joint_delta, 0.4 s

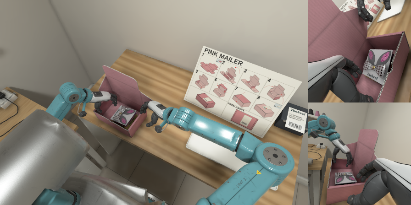R joints 90 48 -96 118 66 -27 52, 462 -28 140, -15 51 -85, 81 56 19, 49, tips 14 15 125, 21 79 126, 4 79 125. L joints 38 33 -23 111 50 -83 -7, 512 190 79, 2 2 -100, -73 69 0, 62, tips 15 -8 125, 21 -85 126, 4 -85 126. Torso joints 264. Base. Camera 89 -201 873, 52 18 -83, 24 -97 -6

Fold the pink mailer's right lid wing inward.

R396600567541411548655501t500499500i500500500 L433484486498367565583501t500500500i500500500m500500500 B500500500
